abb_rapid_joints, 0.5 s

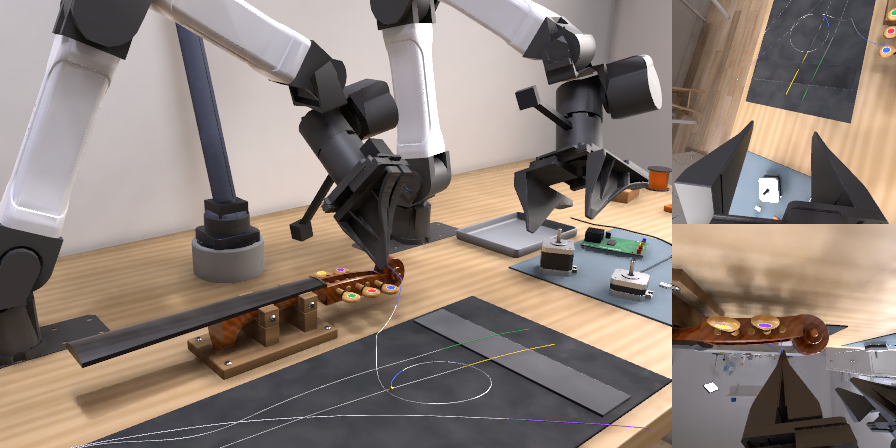R joints 81 24 96 45 140 56, 226 81 62, 78 5 -62, -22 96 -19, 0. L joints -15 -10 128 42 55 79, 359 242 119, 41 -48 -77, -90 -7 -44, 75. Camera 760 -410 341, -75 59 -31, 62 78 0
T_ROB_R: MoveAbsJ [81.4,23.9,96.2,44.5,140.1,56.0], vmax, fine, tool0;
T_ROB_R: g_MoveTo 0.0;
T_ROB_L: MoveAbsJ [-14.7,-10.2,128.0,42.4,55.4,78.5], vmax, fine, tool0;
T_ROB_L: g_MoveTo 75.0;

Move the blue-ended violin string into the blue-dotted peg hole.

T_ROB_R: MoveAbsJ [81.3,23.9,96.6,44.5,140.1,56.0], vmax, fine, tool0;
T_ROB_R: g_MoveTo 21.0;
